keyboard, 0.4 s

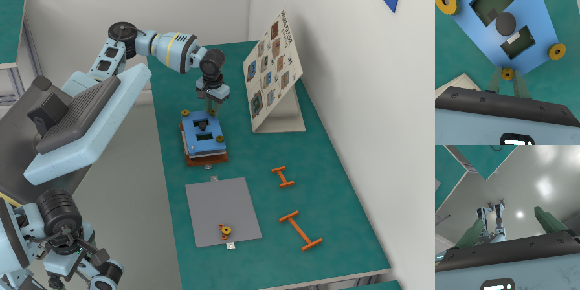R -287 991 620, 0 100 0, -29 0 -96, 110. L -11 1250 1451, 0 100 0, -78 0 63, 25. Base. Camera 1337, 0 70 72, 100 0 0

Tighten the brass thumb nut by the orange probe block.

L> d1 e45 x25
